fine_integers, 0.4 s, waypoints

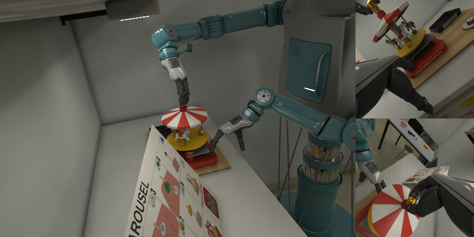R 563 -30 1041, 0 0 -100, 1 100 0, 20, tips 16 30 124, 24 64 125, 7 65 125. L 430 23 837, 15 0 -99, -99 0 -15, 96, tips 15 12 123, 23 -106 124, 6 -106 125. Base. Camera 700 712 1338, -14 -89 -44, -97 21 -13
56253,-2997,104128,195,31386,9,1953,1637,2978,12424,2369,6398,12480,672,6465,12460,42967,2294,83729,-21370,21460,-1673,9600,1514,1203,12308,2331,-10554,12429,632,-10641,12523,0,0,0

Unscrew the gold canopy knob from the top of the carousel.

56363,-2920,104131,9108,30058,-43,2419,1620,2723,12439,2376,6694,12502,673,6749,12469,42849,2310,83452,-21432,21542,-1531,9600,1512,1197,12310,2272,-10565,12424,642,-10221,12572,-8,-10,0
